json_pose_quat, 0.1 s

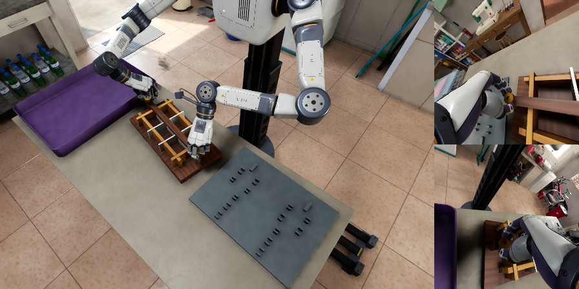R 474 -192 114, 0 1 -100, -78 62 0, 23, tips 16 28 124, 24 65 125, 6 66 125, -10 40 65, -21 39 59. L 536 158 114, 1 -1 -100, -92 -40 0, 22, tips 15 -28 124, 24 -66 125, 6 -66 125, -10 -40 66, -21 -39 59. Base. Camera 907 588 905, -44 -40 -80, -66 75 -1
{"right": {"position": [0.474, -0.192, 0.114], "rotation": [0.001, -0.433, 0.901, 0.002], "gripper": 0.023, "thumb": [0.016, 0.028, 0.124], "index": [0.024, 0.065, 0.125], "middle": [0.006, 0.066, 0.125], "ring": [-0.010, 0.040, 0.065], "little": [-0.021, 0.039, 0.059]}, "left": {"position": [0.536, 0.158, 0.114], "rotation": [0.003, 0.836, -0.548, 0.005], "gripper": 0.022, "thumb": [0.015, -0.028, 0.124], "index": [0.024, -0.066, 0.125], "middle": [0.006, -0.066, 0.125], "ring": [-0.010, -0.040, 0.066], "little": [-0.021, -0.039, 0.059]}, "base": [0.000, 0.000, 0.000]}

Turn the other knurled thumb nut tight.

{"right": {"position": [0.473, -0.192, 0.114], "rotation": [0.001, -0.369, 0.929, 0.002], "gripper": 0.005, "thumb": [0.017, 0.046, 0.118], "index": [0.023, 0.057, 0.122], "middle": [0.005, 0.059, 0.122], "ring": [-0.010, 0.040, 0.063], "little": [-0.020, 0.039, 0.056]}, "left": {"position": [0.535, 0.158, 0.114], "rotation": [0.002, 0.796, -0.605, 0.001], "gripper": 0.004, "thumb": [0.017, -0.047, 0.118], "index": [0.022, -0.057, 0.123], "middle": [0.005, -0.058, 0.121], "ring": [-0.010, -0.040, 0.063], "little": [-0.020, -0.039, 0.056]}}
